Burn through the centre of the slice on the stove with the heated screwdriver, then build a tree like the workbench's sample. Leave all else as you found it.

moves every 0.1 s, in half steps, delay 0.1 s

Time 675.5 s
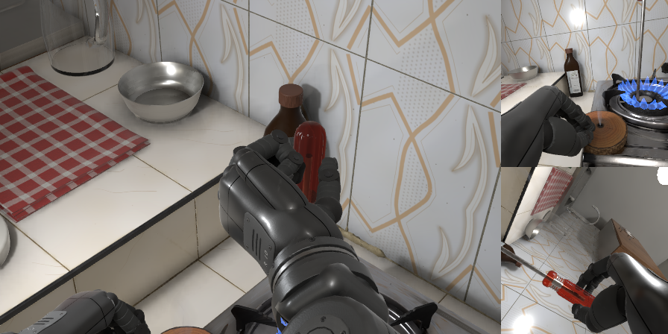C537 R515590367542503590410499543017t516531624i524563625m506563625r490543556l478541551e508599237 L478651364563576514474538411000t514458623i522449626m504450625r487449622l472447609e365624314

hold
hold
hold
hold
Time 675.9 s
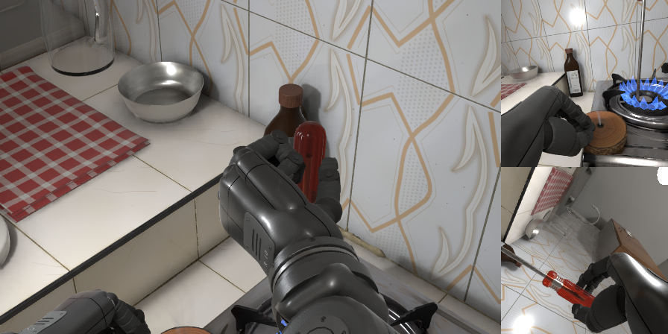C537 R515590367542503590410499543017t516531624i524563625m506563625r490543556l478541551e508599237 L478651364563576514474538411000t514458623i522449626m504450625r487449622l472447609e365624314

hold
hold
hold
Lt500498499
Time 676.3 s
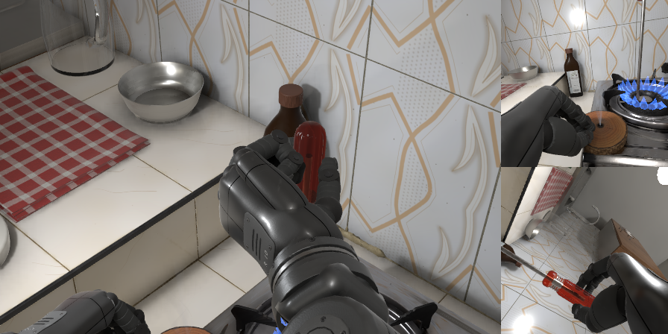C537 R515590367542503590410499543017t516531624i524563625m506563625r490543556l478541551e508599237 L478651364563576514474538411000t514458623i522449626m504450625r487449622l472447609e365624314

hold
hold
hold
hold
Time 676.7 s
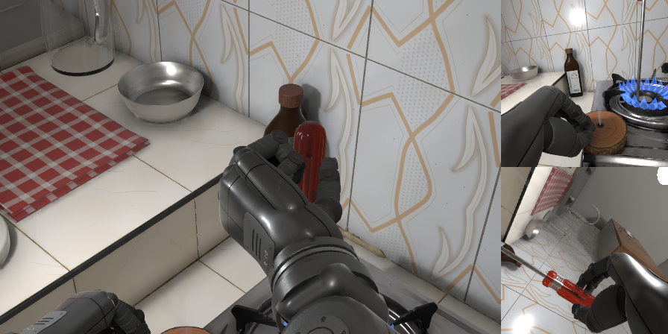C537 R515590367542503590410499543017t516531624i524563625m506563625r490543556l478541551e508599237 L478651364563576514474538411000t514458623i522449626m504450625r487449622l472447609e365624314

hold
hold
hold
hold
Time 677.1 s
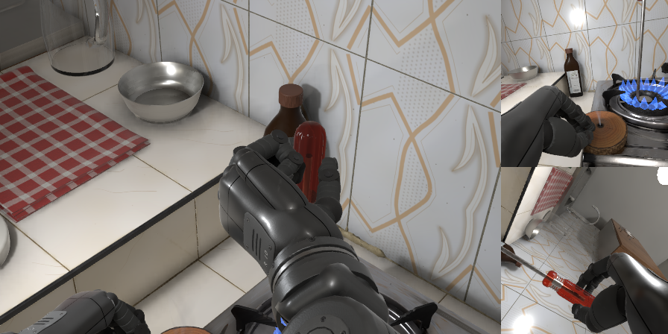C537 R515590367542503590410499543017t516531624i524563625m506563625r490543556l478541551e508599237 L478651364563576514474538411000t514458623i522449626m504450625r487449622l472447609e365624314

Rt502525491
hold
hold
Lt501497500
